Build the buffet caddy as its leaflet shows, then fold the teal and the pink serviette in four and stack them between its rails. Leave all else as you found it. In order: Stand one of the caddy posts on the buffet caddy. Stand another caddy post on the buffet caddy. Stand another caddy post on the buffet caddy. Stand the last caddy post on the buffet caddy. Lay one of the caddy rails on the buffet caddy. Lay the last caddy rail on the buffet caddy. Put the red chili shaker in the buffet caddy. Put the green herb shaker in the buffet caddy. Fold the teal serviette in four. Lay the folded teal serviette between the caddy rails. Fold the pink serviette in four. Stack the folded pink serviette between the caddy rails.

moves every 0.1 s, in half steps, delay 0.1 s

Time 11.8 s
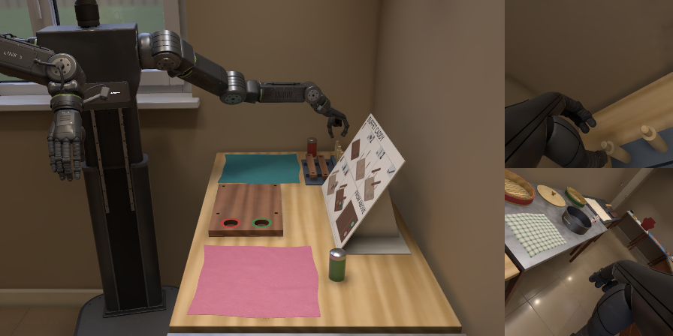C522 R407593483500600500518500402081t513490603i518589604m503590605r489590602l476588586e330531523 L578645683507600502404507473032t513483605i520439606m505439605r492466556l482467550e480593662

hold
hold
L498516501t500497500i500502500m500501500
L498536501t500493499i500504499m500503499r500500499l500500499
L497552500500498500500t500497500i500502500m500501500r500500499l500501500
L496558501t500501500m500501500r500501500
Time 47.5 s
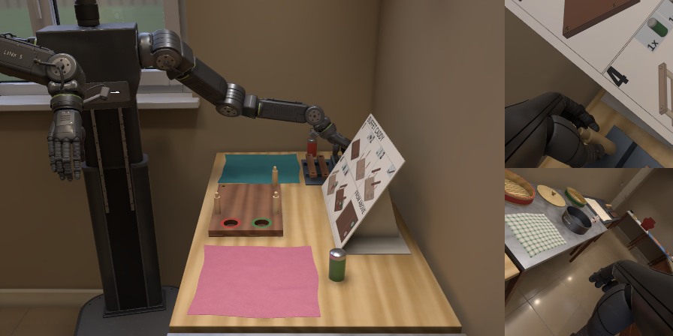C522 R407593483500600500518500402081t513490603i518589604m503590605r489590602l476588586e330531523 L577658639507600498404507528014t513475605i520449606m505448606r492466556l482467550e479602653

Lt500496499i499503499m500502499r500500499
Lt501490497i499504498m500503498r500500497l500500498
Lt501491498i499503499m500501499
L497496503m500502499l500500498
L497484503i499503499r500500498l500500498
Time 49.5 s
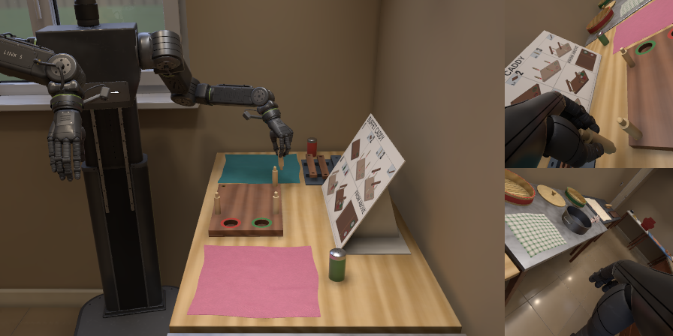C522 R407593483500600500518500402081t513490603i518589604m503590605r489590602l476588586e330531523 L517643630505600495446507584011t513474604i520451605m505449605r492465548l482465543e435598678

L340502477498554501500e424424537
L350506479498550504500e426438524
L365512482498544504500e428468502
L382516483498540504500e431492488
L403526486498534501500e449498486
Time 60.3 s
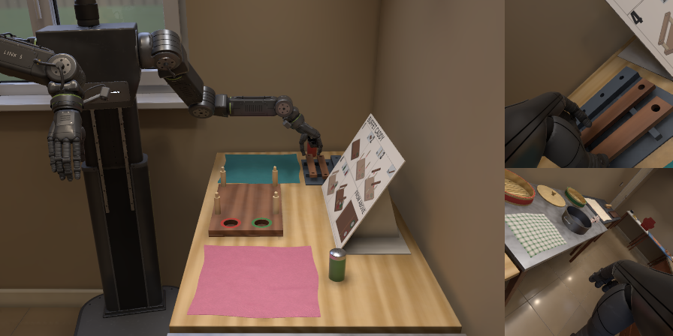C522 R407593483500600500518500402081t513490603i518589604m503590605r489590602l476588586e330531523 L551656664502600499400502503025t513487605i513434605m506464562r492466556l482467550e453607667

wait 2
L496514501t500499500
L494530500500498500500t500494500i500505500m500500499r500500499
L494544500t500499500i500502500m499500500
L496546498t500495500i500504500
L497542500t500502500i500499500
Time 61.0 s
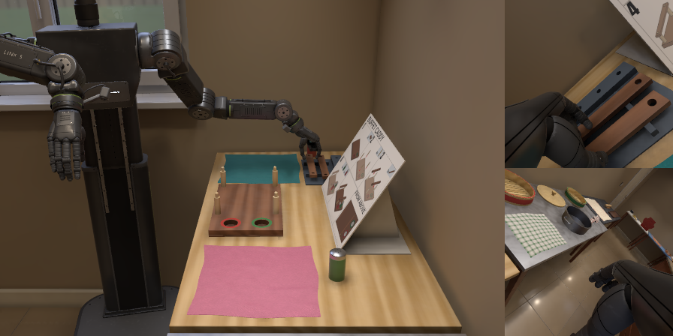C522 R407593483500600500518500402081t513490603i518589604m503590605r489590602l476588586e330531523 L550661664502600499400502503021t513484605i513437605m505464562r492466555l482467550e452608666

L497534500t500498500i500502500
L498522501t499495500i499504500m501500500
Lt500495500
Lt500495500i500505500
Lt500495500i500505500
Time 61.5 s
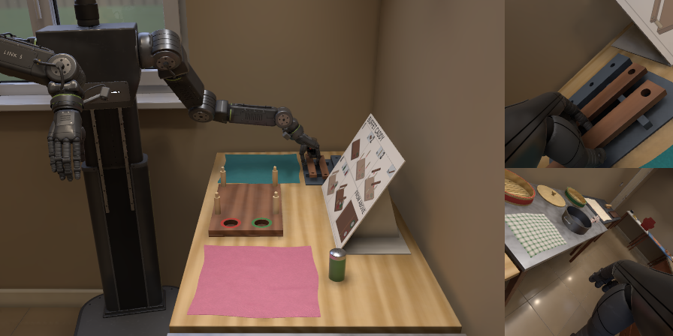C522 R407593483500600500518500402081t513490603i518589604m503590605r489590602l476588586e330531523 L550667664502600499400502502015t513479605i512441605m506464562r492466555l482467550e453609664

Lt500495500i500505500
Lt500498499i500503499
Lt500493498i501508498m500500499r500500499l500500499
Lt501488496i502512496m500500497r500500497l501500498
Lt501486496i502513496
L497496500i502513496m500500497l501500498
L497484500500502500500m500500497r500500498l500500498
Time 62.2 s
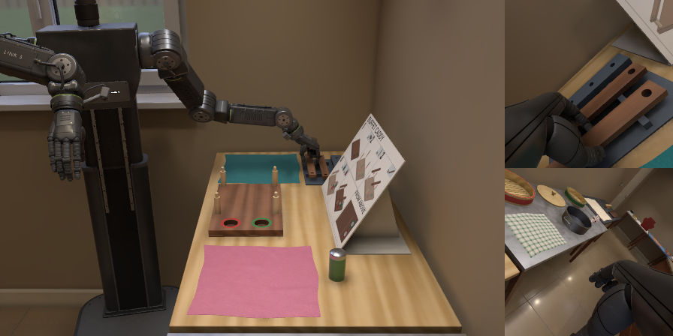C522 R407593483500600500518500402081t513490603i518589604m503590605r489590602l476588586e330531523 L550667664502600499400502502011t513477604i513444605m506464560r492466553l482467548e453609664

L497468500500506500500r500500498l500500498
L495446497500514500500m500500497r500500498l500500498
L488428489500524500500
L477412470500534500500m500500497r499500498l500500498
L461406446500544500500
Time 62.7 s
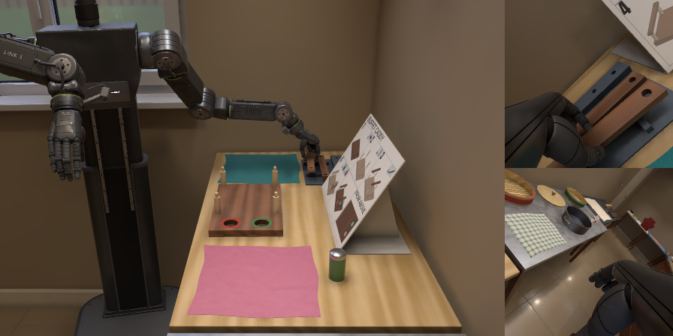C522 R407593483500600500518500402081t513490603i518589604m503590605r489590602l476588586e330531523 L550660663502600499400502508011t513477604i513444605m506463556r492466550l482467546e452607667

L444412416500552500500
L430426394500558500500m500499499r500499499l500499499
L418448378498560501500
L413464369498560501500
L409476364498562501500e476502502
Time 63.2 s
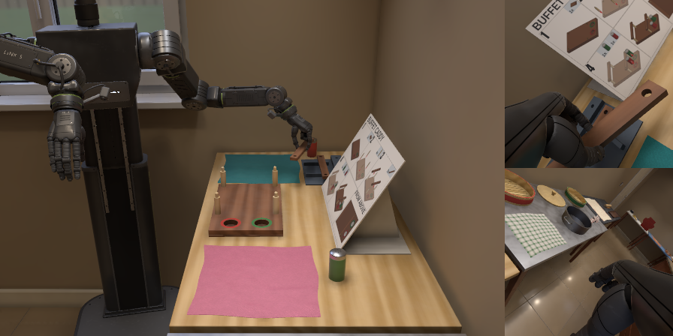C522 R407593483500600500518500402081t513490603i518589604m503590605r489590602l476588586e330531523 L540644647502600500409502541011t513477604i513444605m506463553r492466548l482466544e446601674

L409484364497562500500i502513497r500499499l500499499e483506499
L408486363497562500500
L410488361498562501500
L410488361498562501500
L408488363497562503500
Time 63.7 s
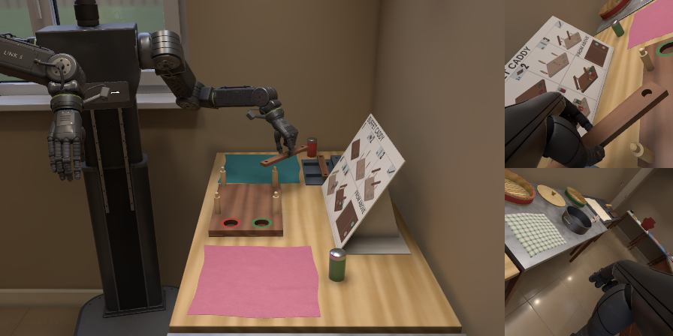C522 R407593483500600500518500402081t513490603i518589604m503590605r489590602l476588586e330531523 L523641620502600499433502574011t513477604i513443605m506463553r492465547l481465543e442602674

L409488364497562503500
L411490366498560501500
L415494370498558501500
L421498381498554501500
L427504394498548501500
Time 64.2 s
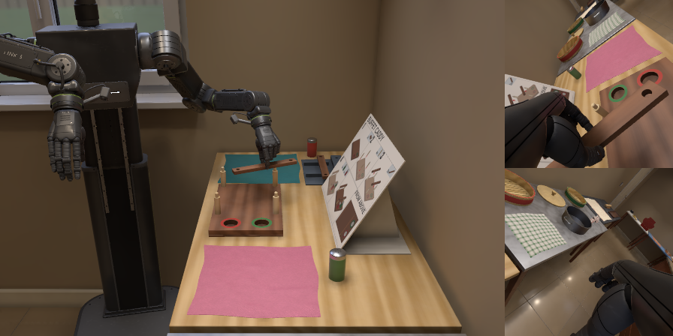C522 R407593483500600500518500402081t513490603i518589604m503590605r489590602l476588586e330531523 L505639593501600499469502595011t513477604i513443605m506463553r492465547l481465543e450603671

L436510407497542500500
L449520425497536500500
L462528443497530500500
L476534466500522500500
L484532482500514500500e506514482
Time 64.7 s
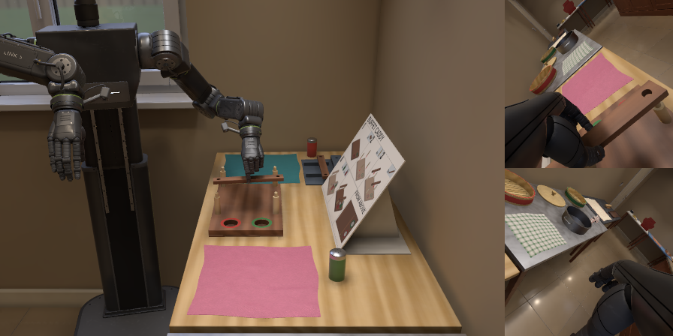C522 R407593483500600500518500402081t513490603i518589604m503590605r489590602l476588586e330531523 L494642575501600498497502600011t513477604i513443605m506463553r492465547l481465543e460606664

L492522494
hold
hold
L498500501
hold
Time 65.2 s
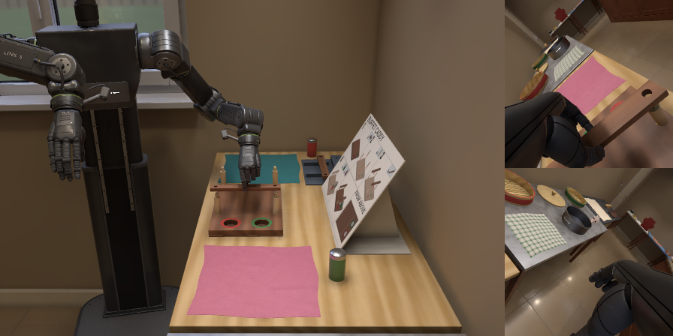C522 R407593483500600500518500402081t513490603i518589604m503590605r489590602l476588586e330531523 L492646572500600498503502600011t513477604i513443605m506463553r492465547l481465543e461608662

hold
L500494500500498500500
L501490502
L503496500
L500504500500498500500
hold
L498504501
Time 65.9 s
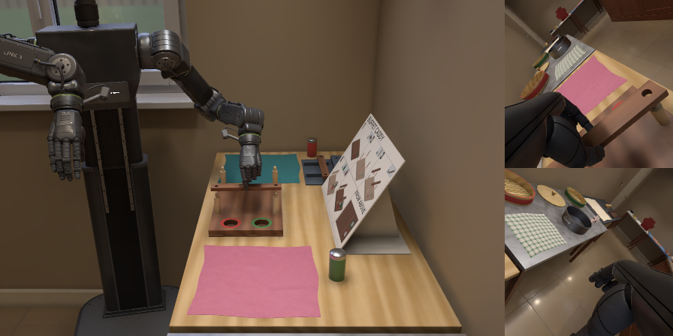C522 R407593483500600500518500402081t513490603i518589604m503590605r489590602l476588586e330531523 L493646572500600498502502600011t513477604i513443605m506463553r492465547l481465543e461608662

hold
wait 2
L497500503
L497502503
L497504503
L497504503
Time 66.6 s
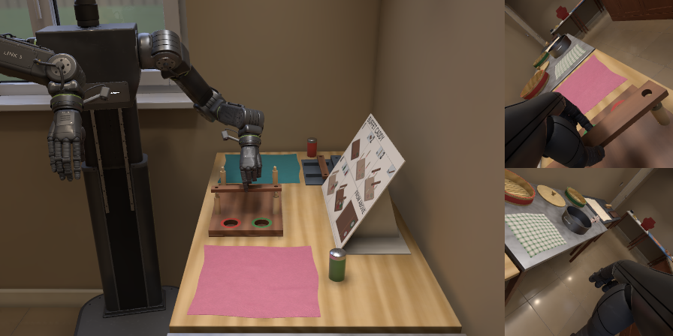C522 R407593483500600500518500402081t513490603i518589604m503590605r489590602l476588586e330531523 L493647572500600498501502600011t513477604i513443605m506463553r492465547l481465543e461608661

L497504503
L497504500
L497506500
Lt502487497m500500499r500499499
L497506503
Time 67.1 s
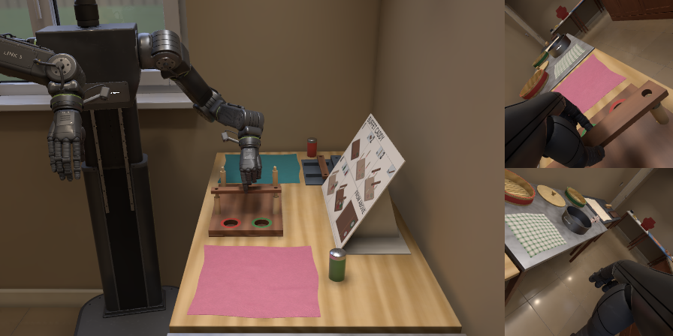C522 R407593483500600500518500402081t513490603i518589604m503590605r489590602l476588586e330531523 L493648572500600498501502600011t513477604i513443605m506463553r492465547l481465543e460609661

L497508503
L497510503
L498512501
L498512501
L498512501
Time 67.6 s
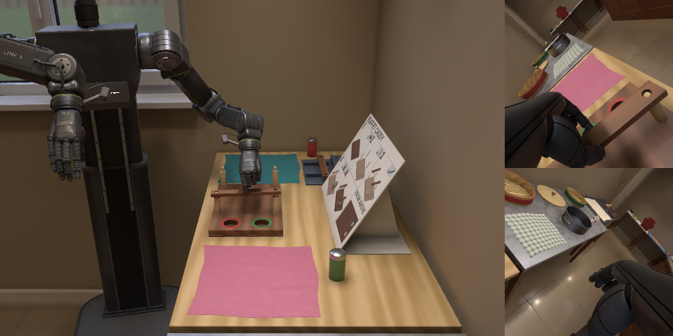C522 R407593483500600500518500402081t513490603i518589604m503590605r489590602l476588586e330531523 L492650572500600498501502600011t513477605i513443605m506463552r492464547l481465543e460609661

L498512501
L498514501
L498512501
L498498501
hold
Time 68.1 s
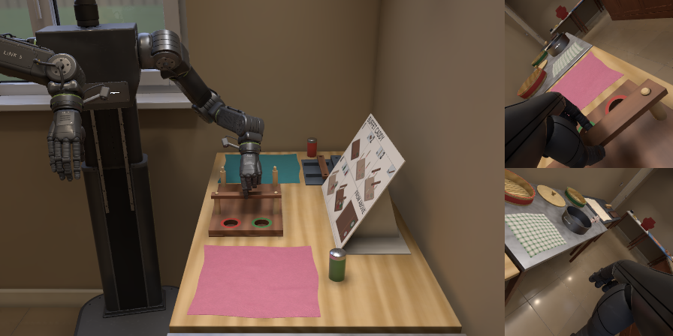C522 R407593483500600500518500402081t513490603i518589604m503590605r489590602l476588586e330531523 L493653572500600498501502600011t513477605i513443605m506463552r492464547l481465543e459610661

hold
hold
hold
hold
L497498503t501488497i502512497
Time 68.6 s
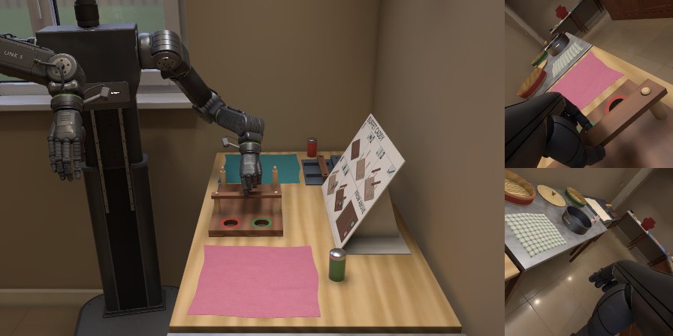C522 R407593483500600500518500402081t513490603i518589604m503590605r489590602l476588586e330531523 L493653572500600498501502600011t513477605i513443605m506463552r492464547l481465543e459609661

Lt500495499i500506499
Lt500501500i500499500
Lt500501500
Lt500502500i500498500
Lt500502500i500498500
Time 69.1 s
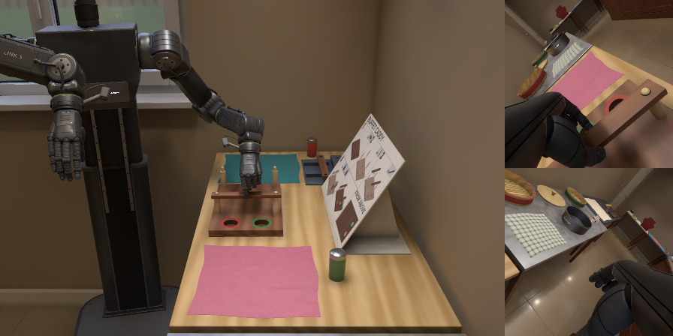C522 R407593483500600500518500402081t513490603i518589604m503590605r489590602l476588586e330531523 L493652572500600498501502600014t513479605i513442606m506463552r492464547l481465543e459609661

Lt500504500i500496500
Lt500506500i500495500m500501504r500501503l501502502
Li500497500m500500506l500501502
Lm499499506r500502506l500502505
Lm499500505r500501503l500501504
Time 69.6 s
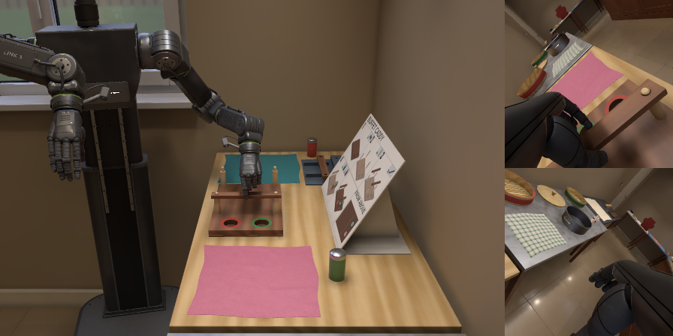C522 R407593483500600500518500402081t513490603i518589604m503590605r489590602l476588586e330531523 L493652572500600498501502600021t513484605i513437606m506463556r492465549l482466544e459609661

Lm500501504r500502503l500500502
Lm500501503r500501503l501500501
L498486501l501500501
L497470503m500500501
L505452512500492500500t500502500i500498500l500500502
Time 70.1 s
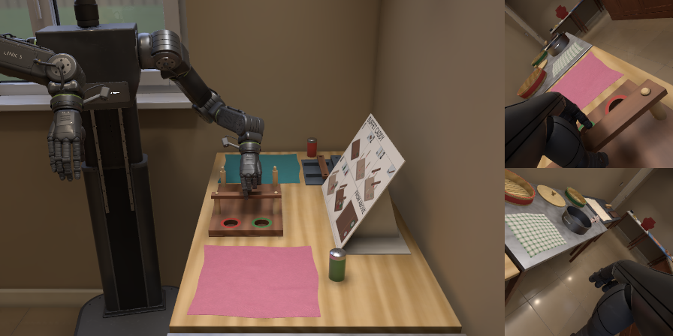C522 R407593483500600500518500402081t513490603i518589604m503590605r489590602l476588586e330531523 L493652572500600498501502600022t513485605i513437606m505464562r492467554l482467548e459609661

L517440525500482500500r500499501
L539444554500470500500
L559456581500458500500
L577474605500448500500
L590488620500442500500
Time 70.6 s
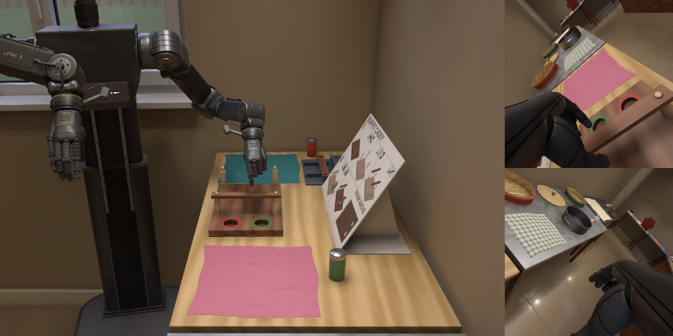C522 R407593483500600500518500402081t513490603i518589604m503590605r489590602l476588586e330531523 L498642579500600498488502599025t513487605i513435606m505464562r492466555l482467550e458606665

L597498628499440498500
L600504631500438500500
L598508632502438499500
L598510632502436499500
L598510632502436499500
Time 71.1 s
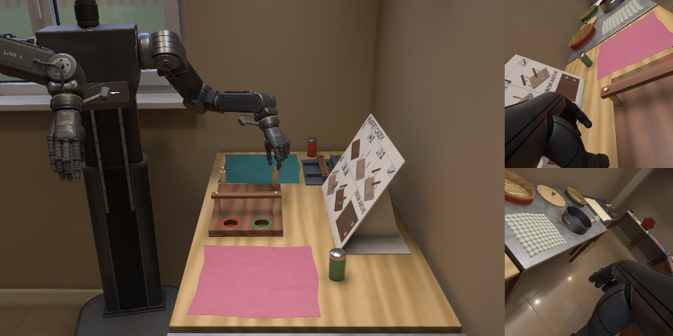C522 R407593483500600500518500402081t513490603i518589604m503590605r489590602l476588586e330531523 L517642603500600498450502587025t513487605i513435606m505464562r492466555l482467550e449604671

L599510634502436499500
L599510634502438499500e511508491
L600510631502438499500
L600510631502438499500
L598512629502436499500
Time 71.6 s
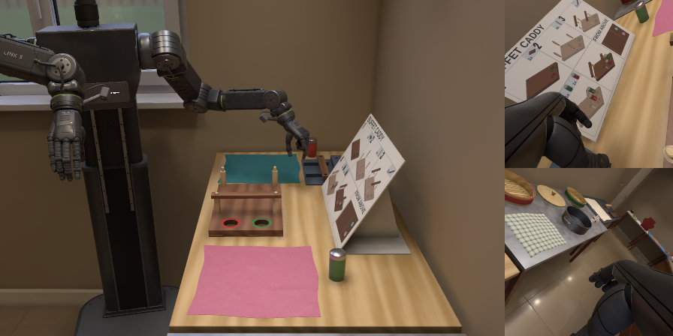C522 R407593483500600500518500402081t513490603i518589604m503590605r489590602l476588586e330531523 L537644629501600498419502558025t513487605i513435606m505464562r492466555l482467550e449604671

L594518625502438499500
L588526617502442499500
L575534602502448499500
L561540582503456497500
L542544558503466497500
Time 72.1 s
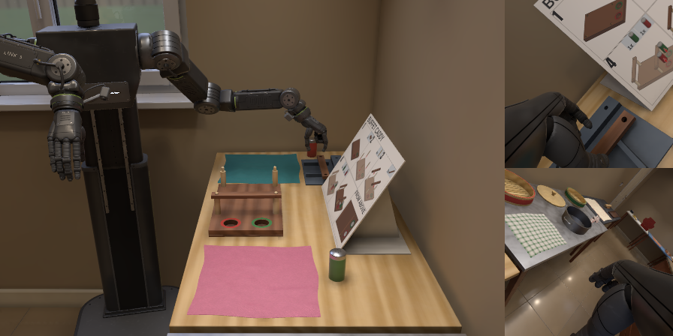C522 R407593483500600500518500402081t513490603i518589604m503590605r489590602l476588586e330531523 L555648652501600498402501521025t513487605i513435606m505464562r492466555l482467550e459604668

L526546536503474497500
L511536519
hold
L498510504
L498502501500498500500
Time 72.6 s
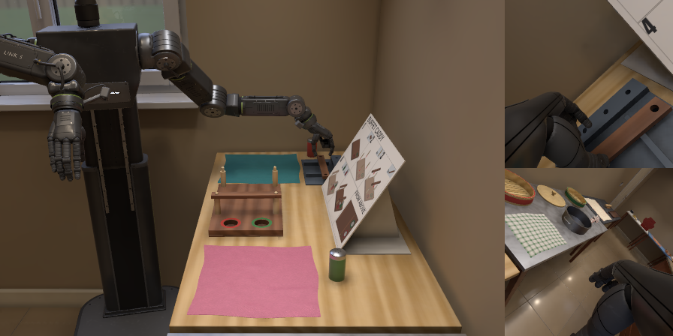C522 R407593483500600500518500402081t513490603i518589604m503590605r489590602l476588586e330531523 L561656660502600499400502504025t513487605i513435606m505464562r492466555l482467550e463605663

hold
hold
hold
L497514500t500498500i500501500
L497530500502498499500
L497544500
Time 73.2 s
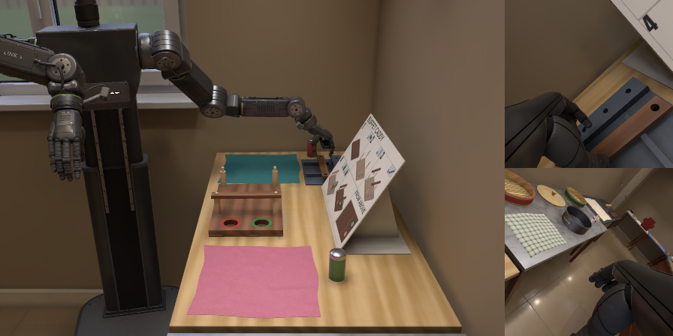C522 R407593483500600500518500402081t513490603i518589604m503590605r489590602l476588586e330531523 L561656660502600499400502503025t513487605i513435606m505464562r492466555l482467550e463606663

L497546500
L497542500
L497534500t500497500i500504500
L498520501t500495500i500506500
L498510501i500506500
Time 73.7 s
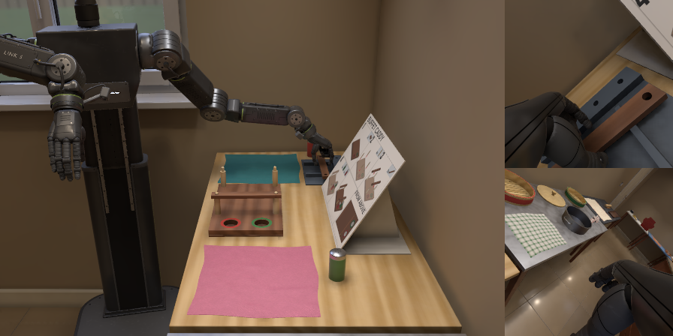C522 R407593483500600500518500402081t513490603i518589604m503590605r489590602l476588586e330531523 L561665660502600500400502502022t513485605i513436606m505464562r492466555l482467550e464608660

Lt500495500i500506500
Lt499495500i500506500
Lt499495500i500507500
Lt500498499i500504499
Lt501493498i501509497m500500499r500500499l500500499
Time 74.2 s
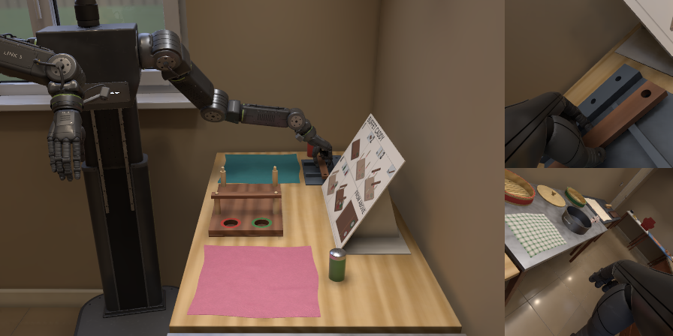C522 R407593483500600500518500402081t513490603i518589604m503590605r489590602l476588586e330531523 L561667660502600500400502502013t513479605i512444606m505464562r492466555l482467550e464608659

Lt501488496i502513495m500500497r500500497l500500498
Lt501485496i502514496l501500498
L498496501t501485496m500500497l501500498
L498484501500502500500m500500497r500500498l501499498
L496468501500506500500r500500498
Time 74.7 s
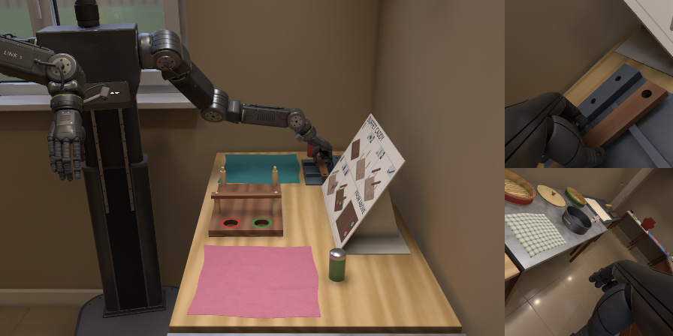C522 R407593483500600500518500402081t513490603i518589604m503590605r489590602l476588586e330531523 L561667660502600500400502502012t513479604i513445605m505464559r492466553l483467548e464608659

L492446499500518500500m500500497r500500498l500500498
L485428495500532500500
L466414485500546500500m500500497r500500498l500500498
L444406472500558500500
L415412457498566501500
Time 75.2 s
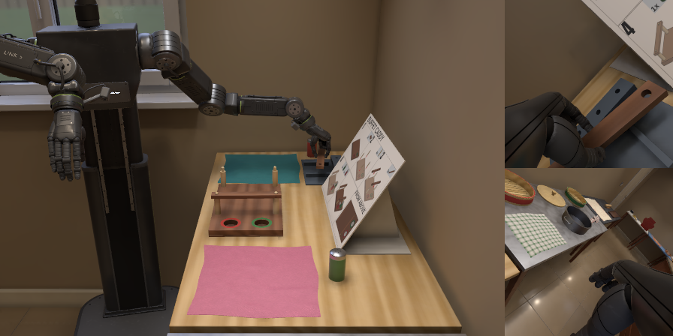C522 R407593483500600500518500402081t513490603i518589604m503590605r489590602l476588586e330531523 L559655658502600501402502520012t513479604i512445605m506463555r492466550l482466545e462604665

L395424445498572501500m500499499r499499498l500499499
L379444436498574501500e427492531
L372460431498576501500e425508514
L368472429498578501500e427512507
L366480428497578503500e433494518
